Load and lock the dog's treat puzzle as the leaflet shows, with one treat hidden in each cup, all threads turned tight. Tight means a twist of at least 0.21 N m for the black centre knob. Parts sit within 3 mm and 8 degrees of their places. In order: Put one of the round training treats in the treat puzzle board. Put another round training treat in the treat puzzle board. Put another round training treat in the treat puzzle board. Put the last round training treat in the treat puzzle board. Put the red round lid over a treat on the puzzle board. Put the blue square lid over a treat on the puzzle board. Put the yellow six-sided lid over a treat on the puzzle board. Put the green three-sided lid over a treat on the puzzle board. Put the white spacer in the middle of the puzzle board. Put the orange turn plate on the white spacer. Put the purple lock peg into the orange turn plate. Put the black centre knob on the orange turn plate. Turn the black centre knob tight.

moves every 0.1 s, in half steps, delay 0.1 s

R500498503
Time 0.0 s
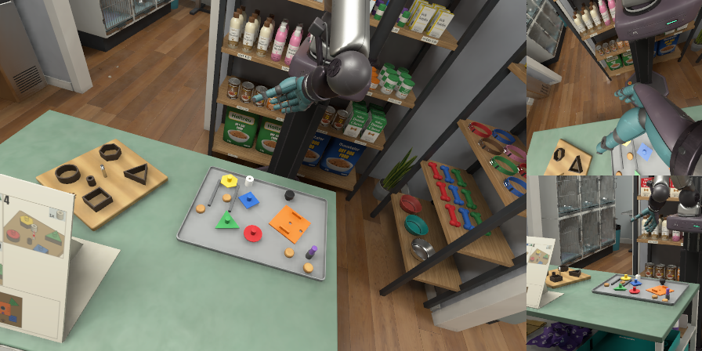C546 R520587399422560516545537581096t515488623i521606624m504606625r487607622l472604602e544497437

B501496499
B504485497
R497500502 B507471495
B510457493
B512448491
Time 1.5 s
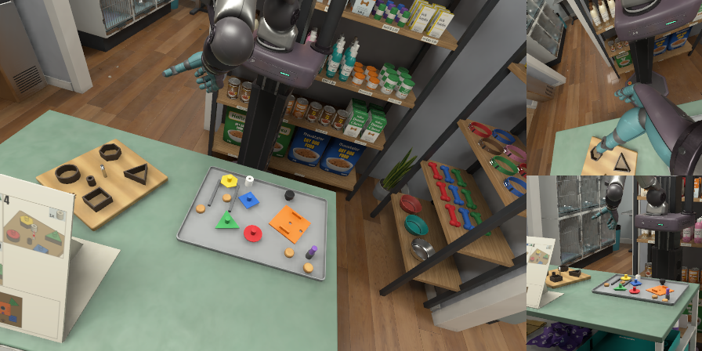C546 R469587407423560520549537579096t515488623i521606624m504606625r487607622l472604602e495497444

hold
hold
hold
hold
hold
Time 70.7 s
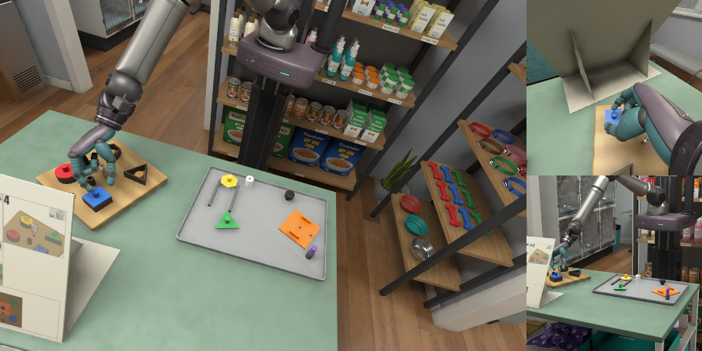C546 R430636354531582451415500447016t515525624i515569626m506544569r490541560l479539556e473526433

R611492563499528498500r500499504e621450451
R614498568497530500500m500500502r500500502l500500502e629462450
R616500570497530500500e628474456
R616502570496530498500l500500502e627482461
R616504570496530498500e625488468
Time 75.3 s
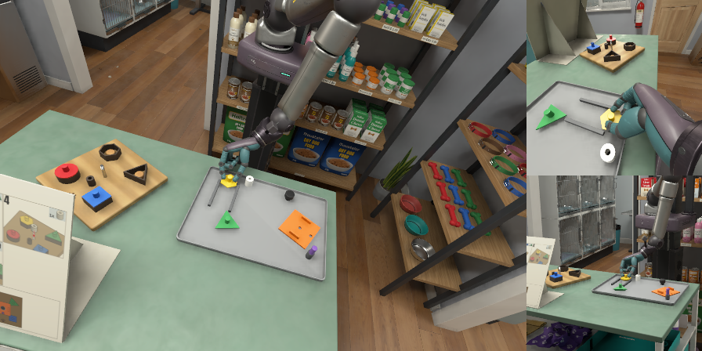C546 R505651386491577436401500515009t515530624i515563626m506544574r490540566l478539559e557528416

Rt500504500i501493500
Rt500500499i501496500
Rt500504499i501494498m500500499
Rt501510497i501491496m500500497r500500497l501500498
Rt501513496i501489495
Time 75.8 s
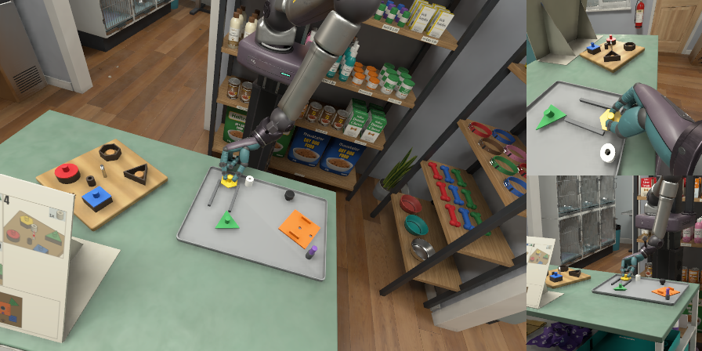C546 R505651386491577436401500515004t515531624i516557626m506544574r490540566l478539559e557528417

R500496503i502490496m500500497r500500497l501501497
R500488503i502489496m500500497r500500497
R497476502m500500497r500500497l501500498
R488460504m500500497r500500497l500500498
R475450504
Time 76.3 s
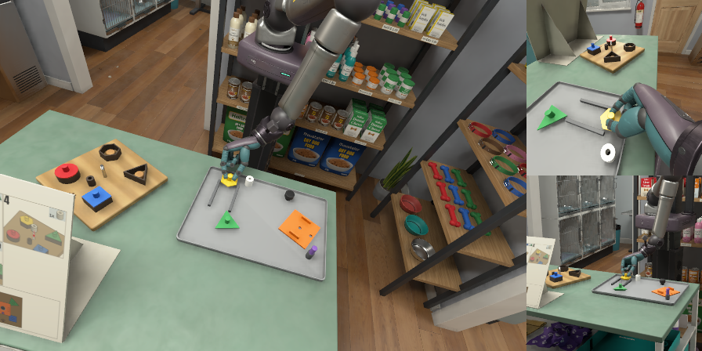C546 R505650386491577436401501515003t515533624i516557625m506544569r490540561l479540556e556527417

R452446507t502512497m500500497r500500497l500500498
R429448507e459456509
R403456510m500500497r499501498l500501498
R385464512500498500500
R373476513m500501497l500501499
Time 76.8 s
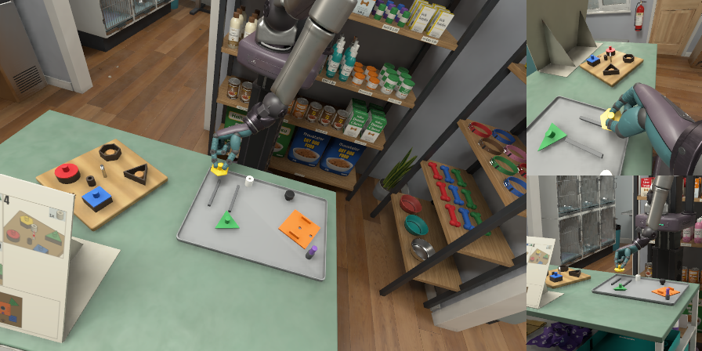C546 R495640387491577436401501515003t515533624i516557625m506544565r490540558l479540553e549517420

R367484515r500501499l500501499
R364490515
R364494515
R363496513r500502499e389506501
R364496515e392508508
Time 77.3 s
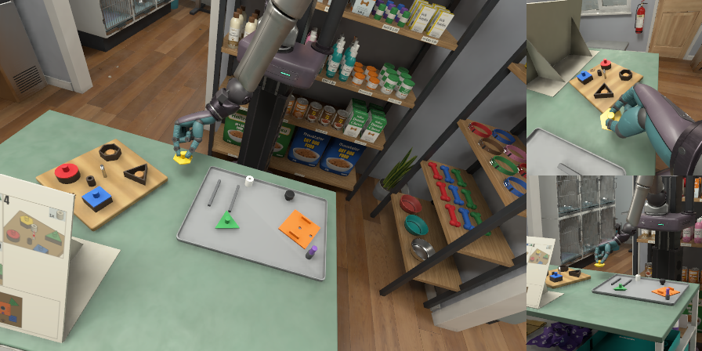C546 R467636389491577436401501514003t515533624i516557625m506545563r490541556l478542551e526515418

R366496514e394508514
R364496515498498501500e394510520
R369498514e396512523
R373500513
R387502512
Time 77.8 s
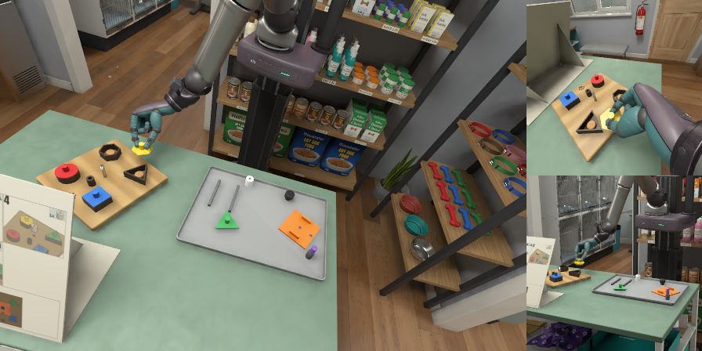C546 R436636392492576436401500513003t515533624i516557625m506545562r490543556l478542551e499518422

R402506511
R426514510
R448518508
R471514505
hold
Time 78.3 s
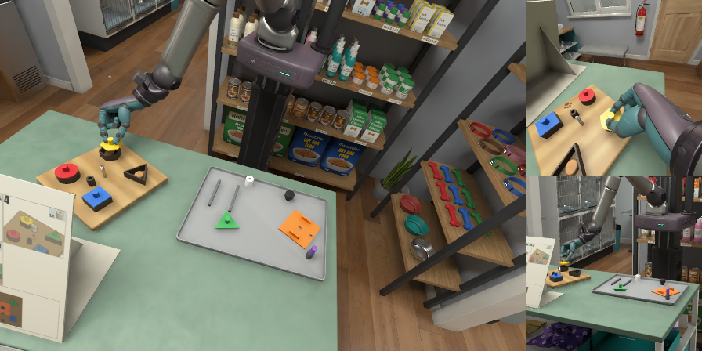C546 R419638393492576436401500513003t515533624i516557625m506545562r490543556l478542551e488521425

hold
hold
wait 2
R503500500
hold
hold
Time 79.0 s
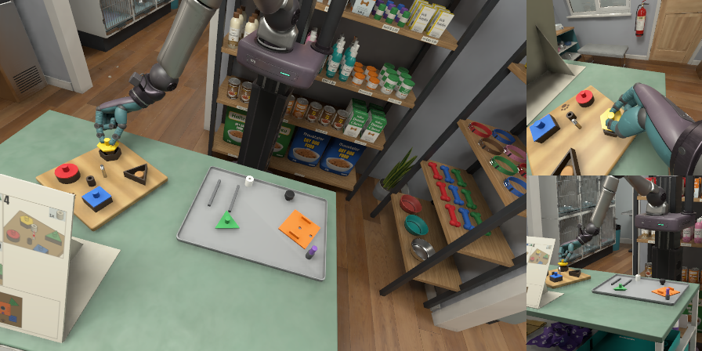C546 R418639393492576436401500513003t515533624i516557625m506545562r490543556l478542551e487522425

R501498502
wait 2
R501504502500498500500
R501508502
R502514503
R502516503500498500500
R501516502
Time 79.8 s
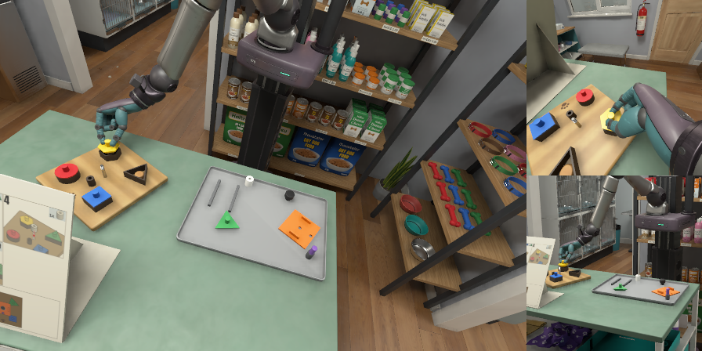C546 R418640393492576436401500512003t515533624i516557625m506545562r490543556l478542551e486523425

R501512502
R501508502
R501502502
hold
hold
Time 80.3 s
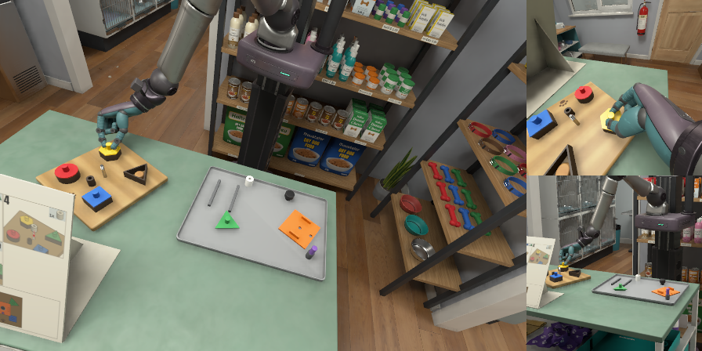C546 R418643393493576436401500512003t516533624i516558625m506545562r490543556l478542551e485525425

R501498502t501506498i501494498
R501496502t500499500i500499500
Rt500498500i500502500
R501492502t500496500i499504500
R503482500t500492500i499510500m500500502r500499502l500499501
R507468499t500494500i499509500m500497504r500497503l500500503
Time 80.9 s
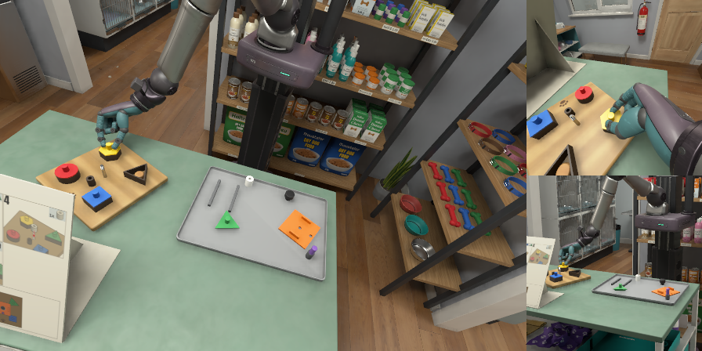C546 R418642393493576436401500512009t515529624i516561626m506545563r490543556l478542551e485525425

R525460493500498500500m500499505r500498506l500499503
R549460485500494500500m500499508r500499504l501497504e543466497
R577468472500490500500l501498504
R598480463498486501500m500500505r500500502l501499503
R612490458498484501500r500500502
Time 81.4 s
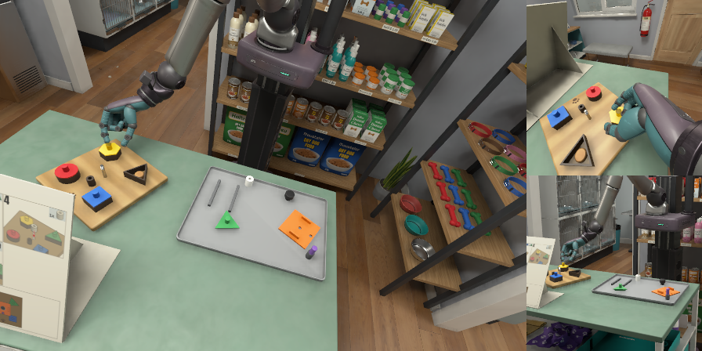C546 R429635389496576436400500507017t515524624i515569626m506543572r490540562l479539557e494517424

R618498456498484501500m500501502r500500502l500500502
R621502456499484498500r500500502e576494476
R621504456499484498500m500500501r500500502e577498478
R621504456499484498500r500500502
R619504455498484501500
